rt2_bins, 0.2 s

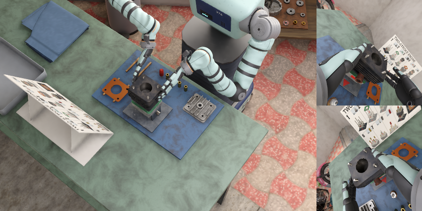R 556 -11 233, 31 88 -36, 62 -47 -62, 25, tips 47 87 62, 23 120 82, 4 128 86. L 543 5 219, 45 -88 -15, -78 -47 42, 25, tips 47 -87 62, 23 -120 82, 5 -129 85. Base. Camera 1276 623 1719, -37 -31 -87, -62 79 -2

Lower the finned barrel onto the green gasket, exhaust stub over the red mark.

0 127 128 119 128 128 128 224 128 128 128 128 128 128 128 128 128 128 128 120 128 128 128 225 128 128 128 128 128 128 128 128 128 128 128 128
